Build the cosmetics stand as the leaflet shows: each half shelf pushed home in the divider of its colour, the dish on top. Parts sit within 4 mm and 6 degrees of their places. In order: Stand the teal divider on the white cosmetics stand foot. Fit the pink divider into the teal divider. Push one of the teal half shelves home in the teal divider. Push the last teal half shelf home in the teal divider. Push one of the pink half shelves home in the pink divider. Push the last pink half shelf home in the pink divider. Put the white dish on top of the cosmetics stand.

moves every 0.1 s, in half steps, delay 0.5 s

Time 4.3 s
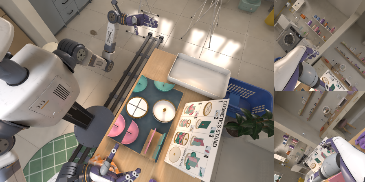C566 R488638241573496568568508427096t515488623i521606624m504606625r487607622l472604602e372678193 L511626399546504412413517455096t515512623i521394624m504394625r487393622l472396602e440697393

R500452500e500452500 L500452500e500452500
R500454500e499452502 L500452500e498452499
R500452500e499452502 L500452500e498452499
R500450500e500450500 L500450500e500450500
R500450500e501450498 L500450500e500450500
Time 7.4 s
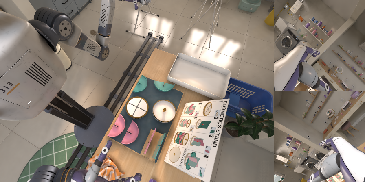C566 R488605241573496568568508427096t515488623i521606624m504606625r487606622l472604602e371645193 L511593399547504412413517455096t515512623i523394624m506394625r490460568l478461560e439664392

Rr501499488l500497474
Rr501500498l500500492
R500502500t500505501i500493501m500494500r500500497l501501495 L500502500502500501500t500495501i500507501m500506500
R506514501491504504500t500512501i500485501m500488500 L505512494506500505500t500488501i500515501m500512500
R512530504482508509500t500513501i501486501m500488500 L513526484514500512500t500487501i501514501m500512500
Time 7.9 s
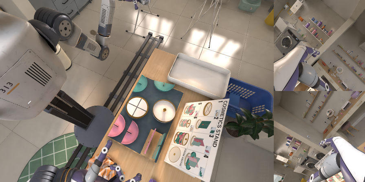C566 R488605241573496568568508427096t515488623i523606624m506606625r490540571l479538571e372645193 L511593399547504412413517455096t515512623i523394624m506394625r490460566l478461560e439664392

R520552505470510516500t500513500i501489500m500488500l500500499 L521544472524500519500t500487500i501511500m500512500
R529568505461510523500t500512500i500489500m500488500 L526558462530500524500t500488500i500511500m500512500
R536582505458504530500t500513500i500489500m500488500 L526568453534500526500t500487500i500511500m500512500
R540590505456498534500t500513500i500489500m500488500e546470480 L526574444534500526500t500487500i500511500m500512500
R542596501460490536500t500511500i500488500m500488500e546462476 L525578437530500524500t500489500i500512500m500512500
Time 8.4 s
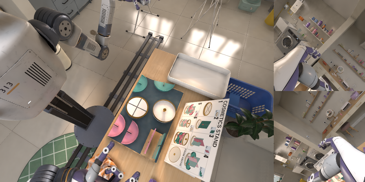C566 R489608242575501566566506425080t515499624i523592626m506595625r490540566l479539560e372645193 L512595398546509412412516455080t515501624i523408626m506405625r490460566l478461560e438664393

R546600498462484535500t500510500i500487500m501488500e545460478 L525578432527500522500t500490500i500506500m500511500
R547604495468476533500t500509500i500488500m501488500 L523578429526500520500t500497500i500505500m500505500
R548604493471470530500t500510500i500494500m500495500 L522578430524500519500t500497500m500504500
R550604489477468524500t500505500i500496500m500494500 L522580430522500518500i500503500
R553604489481468520500t500504500 L523580433521500517500t501489497i499507498m500506498r500499498l501500498
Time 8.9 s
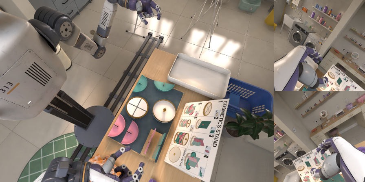C566 R497628243571538559565496424043t515517624i524575626m506577625r490540566l479539560e381641191 L518612387541540418409510459043t515483624i524425626m506423625r490460566l478461560e432664396

R555604489487470516500t500502499i500497499m500498499 L526582435520500514500t500496499i500503499m500502499r500499499l501500500
R555602492492474512500t501511497i499494498m499495498r500501498l500500498 L528582440518500513500t500501500i500498500m500499500
R554598496495482506500t500501500i500501500m500499500r500501500l501500500e554496518 L528580449512502511500r500500501l500500501
R548592502496490503500l500500501 L527572460510500507500
R537578507r500500501l500500501 L522560473
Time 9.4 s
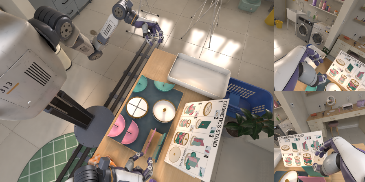C566 R507654241545566560581497442020t515528625i524563626m507564626r490540566l479539560e392634188 L523632371533560428408503460028t515475624i524432625m506432625r490460566l479461559e427665393

R523560512500498500500i500501500 L518542482504500502500
R512540511 L510528489
R505524507 L505516494
R502512505 L502508496
hold
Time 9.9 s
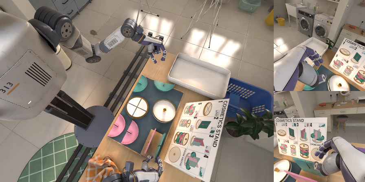C566 R519677240532571563589500454016t515531624i524563625m506562625r490541566l479539560e404633193 L529650360528570434408500461030t515476624i524431625m506431625r490460566l479461559e427668388

hold
hold
R503512504
R505526507
R507536513
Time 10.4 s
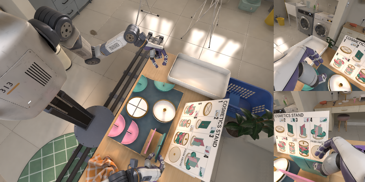C566 R520683241532571563589500455017t515531624i524563625m507562625r490540566l479539560e406636196 L530654358528570435408500461030t515476624i524431625m506431625r490460566l479461560e426668387

R507534513
R505530512
R504526509
R504518506 L500500500
R503512504
hold
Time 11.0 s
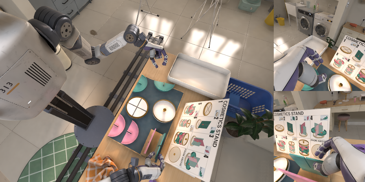C566 R521687243532571563589500455017t515531624i524563625m507562625r490540566l479539560e407638198 L530654358528570435408500461030t515476624i524431625m506431625r490460566l479461560e426668387

hold
hold
Rt500505500i500495500m500495500
hold
Rt500505500i500495500m500495500
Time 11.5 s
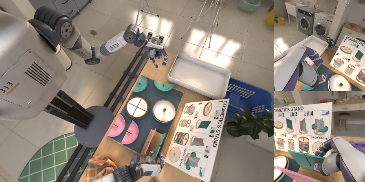C566 R522692245532571563589500455017t515531624i524563625m507562625r490540566l479539560e408640201 L530654358528570435408500461030t515476624i524431625m506431625r490460566l479461560e426668387

Rt500504500i500495500m500495500
Rt500504500i500495500m500495500
Rt500504500i500495500m500495500
R500498500t500503499i499498499m500498499
R500484500t501511496i499496498m499496497r500500498l500500498
R500468500t502518492i498493496m499493495r500500497l501500497
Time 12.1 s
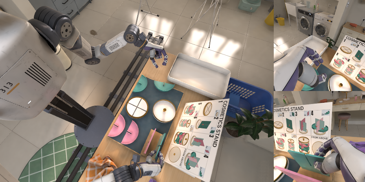C566 R522692245532571563589500455007t515536624i524558625m507557625r490540566l479539560e408640201 L530654358528570435408500461030t515476624i524431625m506431625r490460566l479461560e426668387

R500456500t502520492i498491496m499491495r500500497e502480483
R500456500m499490495r500500497l501501497e502480483
R500466500t502518493r500500497
R500480500m499491496r500500497l500500498
R500490500r500500497l500500498
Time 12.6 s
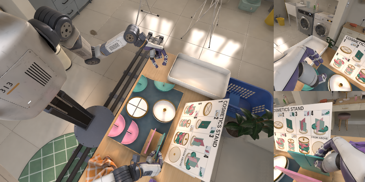C566 R522691245532571563589500454001t515538624i524554625m506554625r490540565l478539559e408640200 L530654358528570435408500461030t515476624i524431625m506431625r490460566l479461560e426668387

R500496500
Rr500501497l500501498
hold
hold
R504488513r500501499l500501498
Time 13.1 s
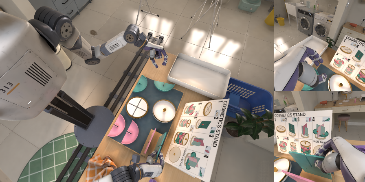C566 R522683245532571563589500454000t515539624i524554625m506553625r490540561l479540555e408637198 L530654358528570435408500461030t515476624i524431625m506431625r490460566l479461560e426669387

R512480530
R520476557501500498500
R528482577r499501499
R535488596504500497500
R538490602
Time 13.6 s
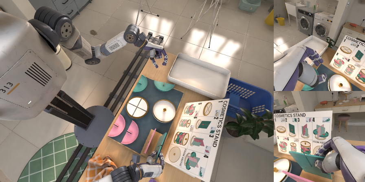C566 R522683245532571563589500454000t515539624i524554625m505553625r490541557l478541552e408637198 L530654358528570435408500461030t515476624i524431625m506431625r490460566l479461560e426669387

R534492607504500497500e545522570
R528488608e543518571
R517484614504500497500e533520573
R500480619504500496500e521528573
R470478613e498536557
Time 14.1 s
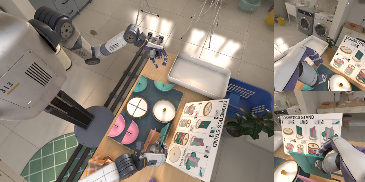C566 R528678261533570564589499455000t515539624i524554625m505553625r490542556l478542551e416642209 L530654358528570435408500461030t515476624i524431625m506431625r490460566l479461560e426669387

R440480602503500495500e477544542
R415488580504500496500
R400498561504500496500
R390512545504500496500
R386522534504500496500e415550500
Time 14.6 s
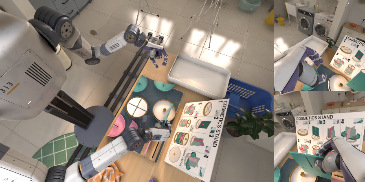C566 R533675287534567566589499455000t515539624i524554625m505553625r490542556l478542551e423647225 L530654358528570435408500461030t515476624i524431625m506431625r490460566l479461560e426668387

R390532527e411542495
R400536521504498497500
R423540515504498497500
R445540511
R473532504
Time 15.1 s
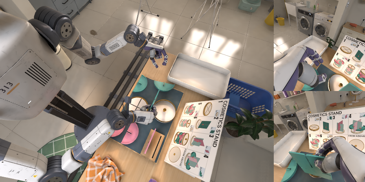C566 R512674304537564567589497454000t515539624i524554625m505553625r490542556l478542551e407660229 L530654358528570435408500461030t515476624i524431625m506431625r490460566l479461560e426668387

R489522504
R500512500502500501500
R500504500
hold
hold
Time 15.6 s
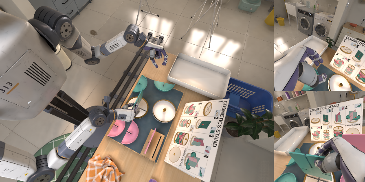C566 R492683308538562569589496455000t515539624i524554625m505553625r490542556l478542551e391666230 L530654358528570435408500461030t515476624i524431625m506431625r490460566l479461560e426668387

R498502499501500498500
R498508499501502494500t501518493i498490496m500492496
R498512499
R499510502
R500508500501500498500
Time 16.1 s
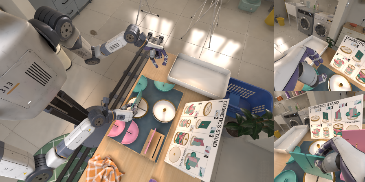C566 R492685309538562569589496455000t515539624i524554625m505553625r490542556l478542551e391667231 L530654358528570435408500461030t515476624i524431625m506431625r490460566l479461560e426668387

R499508497
R498506495
R498506495
R498506499
R500506504497500501500
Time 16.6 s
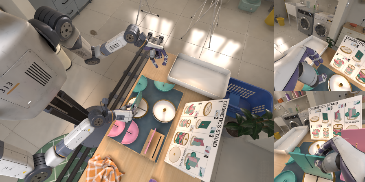C566 R492687309540561569589494454000t515539624i524554625m506553625r490542556l478542551e388668232 L530654358528570435408500461030t515476624i524431625m506431625r490460566l479461560e426668387

R503504508496500503500e514498503
R504504509494500504500
R505506507
R502506505497500501500
R501506503
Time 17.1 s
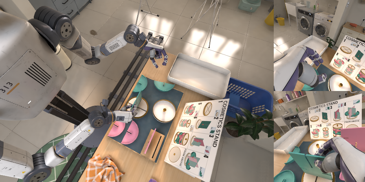C566 R491689308540560569589494454000t515539624i524554625m506553625r490542556l478542551e387668232 L530654358528570435408500461030t515476624i524431625m506431625r490460566l479461560e426668387

hold
hold
hold
Rt500509497i499495498m500496498 L496496480507504504500t500496500i500504500m500504500
Rt499500500i500499500m500499500 L490492457512508506500
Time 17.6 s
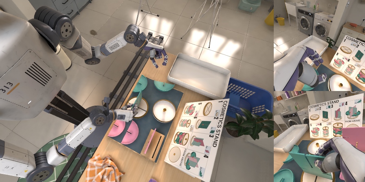C566 R492690309539563567589494454000t515539624i524554625m506553625r490542556l478542551e390668233 L530654358528570435408500461030t515476624i524431625m506431625r490460566l479461560e426668387

Rt500498500i500502500m500502500 L483488427521514508500i500505500m500504500
Rt500496500i500504500m500504500 L479488404527518509500t500497500i500504500m500503500
Rt500494500i500508500m500509500r500499502l500499501 L477496390535522511500t500497500
R498498499t500494500r501497503l501498505 L476506383539524511500
R496484494t500497500r500499506l500499504 L477520381542526510500t501487497i499506498m500506498r500500498l500500498
R494466486r500499504l501498504 L478528379541526507500t500497500i500502500m500502500r499500500l500500499
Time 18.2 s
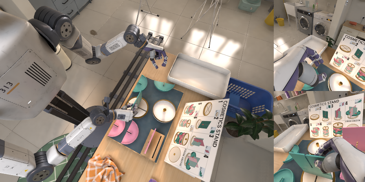C566 R492690310539563567589494454002t515537624i524554625m506554625r490542556l478542551e390668233 L529654353524574437407500464023t515473624i524434625m506434625r490460566l479461560e430668387

R493448474500504500500l501499504 L478536379541526507500t501490497i499505498m500505498r500500498l500500498
R489438461499512502500r500500502l501499504e497494476 L477542376542528506500t499506502i501497501m500497501r500500501l500500501
R483444440498526504500r500500502e478500486 L477546376543528504500
R476460423497538505500r500500502e461508498 L476548378544528502500
R459488417497546505500r500500502e433516513 L476546378545526500500
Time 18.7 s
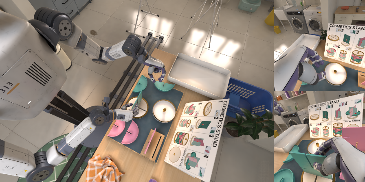C566 R492689309539563567589494454017t515531624i524562625m506563625r490540561l478540555e389668232 L523656328508591459402500481009t516464623i523440624m506440624r490460565l479461559e447666382

R442514415497550505500r500500502e416516516 L476544378544528497500
R431532418499548506500 L477540376543528495500
R428540421499548506500 L476536374544528493500
R428542421499548506500e408504518 L477528372546528489500
R430542422499546506500e418500517 L480520376547530488500
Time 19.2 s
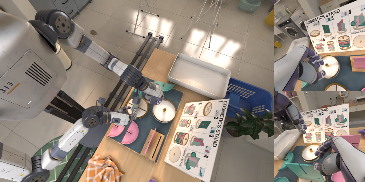C566 R488677296549565558579495439017t515531624i524563625m506563625r490540564l479539559e383668230 L517666301500600493400500503016t515468624i524438625m506437625r490460566l478461559e461663365

R435540425501544507500e430496514 L482514376546530485500
R445536432502542505500e443496516 L483514382544530484500e520440389
R458526445500534504500 L488522404537526485500e522440412
R471520461500524504500 L497532436527520487500e518450442
R482512478501514503500 L501534471514510494500e511474474
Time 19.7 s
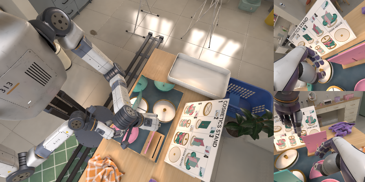C566 R473684276564568535550498414017t515531624i524563625m506563625r490540566l479539559e361670233 L512675273508595529403500526016t515469625i524438625m506437625r490460566l478461559e468656338

R490508488499508502500 L503526495e509488496
L502516505
R498500499500502500500
L500502500
R500500500
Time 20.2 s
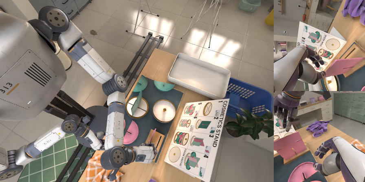C566 R462691262569571518525500403017t515531624i524563625m506563625r490540566l479539559e352669236 L510679251527580554411500545016t515469625i524438625m506437625r490460566l478461559e472645319

hold
L501506503
L503520508e511496510
L503532513e518492513
L506536514e522488514
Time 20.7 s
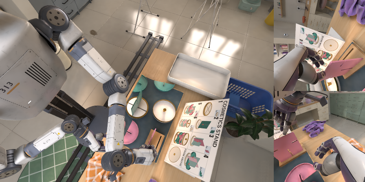C566 R461692261569571516522500403017t515531624i524563625m506563625r490540566l479539559e351669236 L510682252527580554411500545016t515469625i524438625m506437625r490460566l478461559e472644320

L505534512e514494512
L506530510e506500510
L504524506
L500516504
L501510503
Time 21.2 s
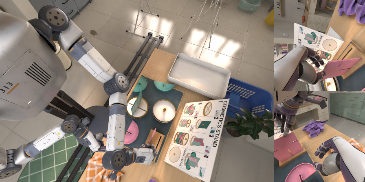C566 R461692261569571516522500403017t515531624i524563625m506563625r490540566l479539559e351669236 L510686253527580554411500545016t515469625i524438625m506437625r490460566l478461559e475643322

hold
hold
hold
Lt500494500i500505500m500504500
hold
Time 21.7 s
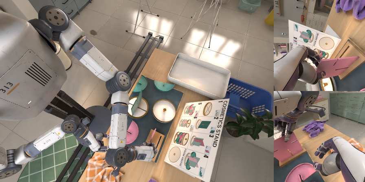C566 R461692261569571516522500403017t515531624i524563625m506563625r490540566l479539559e351669236 L511692255527580554411500545016t515469625i524438625m506437625r490460566l478461559e475644323

Lt500494500i500505500m500504500
Lt500495500i500505500m500504500
Lt500495500i500505500m500504500
Lm500504500
L500496500t500500499i499500499m500505500
L500484500t500492498i499504499m500501499
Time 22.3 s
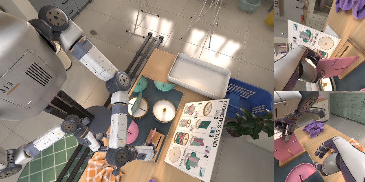C566 R461692261569571516522500403017t515531624i524563625m506563625r490540566l479539559e351669236 L512692255527580554411500545007t515464625i524442625m506441625r490460566l478461559e475644323

L500470500t501484494i498507497m500504497r500500498l501500498
L500458500t502477491i498510496m499507495r500500497
L500456500t502478491i497511495m499509495l501500497
L500466500r500500497
L500478500i497511496r500500497l501500498
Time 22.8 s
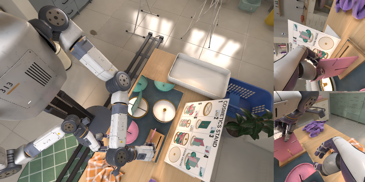C566 R461692261569571516522500403017t515531624i524563625m506563625r490540566l479539559e351669236 L512692255527580554411500545003t515463625i524445626m506445626r490460566l478461559e475644323

L500490500r500500497l500500498
hold
Lr500500497l500500498
hold
Lr500499497l500499498
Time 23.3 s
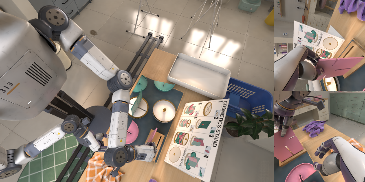C566 R461692261569571516522500403017t515531624i524563625m506563625r490540566l479539559e351669236 L512684255527580554411500545000t515460624i524445625m506444625r490460562l479461556e478642323

L500490504500504500500
L504474515500510500500
L508458533500522500500r499499499l500499499
L511446557501538498500e550488597
L512440578499550497500e558480630
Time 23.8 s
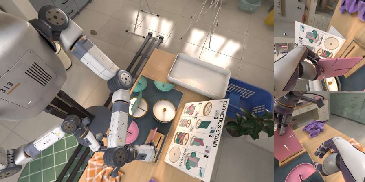C566 R461692261569571516522500403017t515531624i524563625m506563625r490540566l479539559e351669236 L512683255527580554411500545000t515460624i524445626m506444625r490460558l479461553e478642323

L512436591499558497500r500498499l500499499
L505436597499562497500
L498434602501564498500
L487434605500564500500
L481434609498564499500
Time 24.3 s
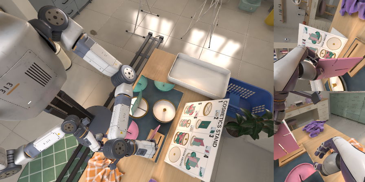C566 R461692261569571516522500403017t515531624i524563625m506563625r490540566l479539559e351669236 L514675262537580548420500560000t515460624i524445626m506444625r490459556l478459551e486640339

L473436612498564499500e478406695
L466438613498564499500
L458442611498564499500
L449448609497564501500
L441456600497562501500
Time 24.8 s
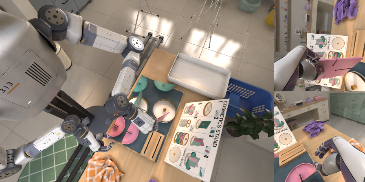C566 R461692261569571516522500403017t515531624i524563625m506563625r490540566l479539559e351669236 L514660284557579523460502591000t515460624i524445626m506444625r490457556l478458550e492629381

L433468589497558501500
L432484573497550501500
L444502557497538501500
L462516539497528501500
L481522520
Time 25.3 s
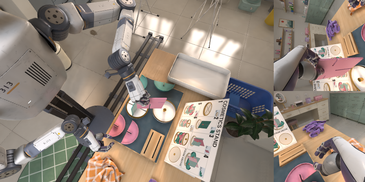C566 R461692261569571516523500403017t515531624i524563625m506563625r490540566l479539559e351669236 L505646309561578491510503599000t515460624i524445626m506444625r490457556l478458550e475601422

L496518507
L500512500
L502504501499500502500
hold
L500498500
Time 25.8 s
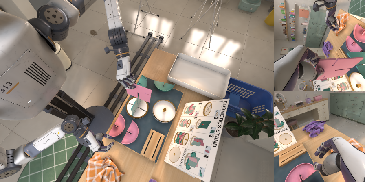C566 R461692261569571516522500403017t515531624i524563625m506563625r490540566l479539559e351669236 L491645322555578470543505590000t515460624i523446626m506444625r490457556l478458550e458586434

hold
L498502499
L494506499498502499500
L494512499
L496516500
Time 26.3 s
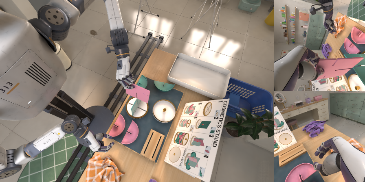C566 R461692261569571516522500403017t515531624i524563625m506563625r490540566l479539559e351669236 L491647323554578469544506590000t515460624i524445626m506444625r490457556l478458550e458586434

L500518500
L500520500
L500528500
L500538500t502480492m500510495
L500550500
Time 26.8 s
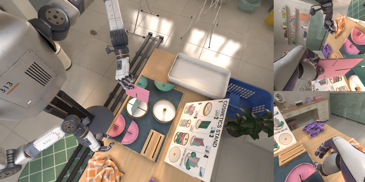C566 R461692261569571516522500403017t515531624i524563625m506563625r490540566l479539559e351669236 L491649323554578468544506589000t515460624i524445626m506444625r490457556l478458550e458586434

L500556500
L500556500
L499550502
L499538502
L498524499
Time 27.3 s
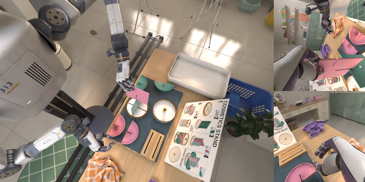C566 R461692261569571516522500403017t515531624i524563625m506563625r490540566l479539559e351669236 L491655323554578468544506589000t515460624i523446626m506444625r490457556l478458550e461589433

L500512500
L500504500
hold
hold
L500500500500498500500
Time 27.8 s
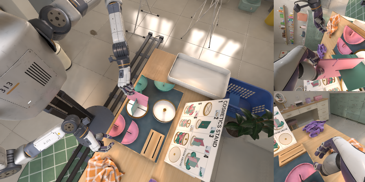C566 R461692261569571516522500403017t515531624i524563625m506563625r490540566l479539559e351669236 L491667323554578468544507589000t515460625i523446626m507444625r490457556l478458550e464594431

L500504500
L499508497498498499500
L501508498498498499500
L500508500i498510496m499511494
L500508500
L498510499
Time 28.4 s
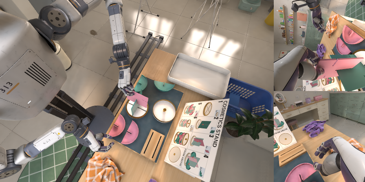C566 R461692261569571516522500403017t515531624i524563625m506563625r490540566l479539559e351669236 L491668323554578468544507590000t515460625i523446626m507444625r490457556l478458550e464594431

L500508500
L500508500
hold
hold
hold
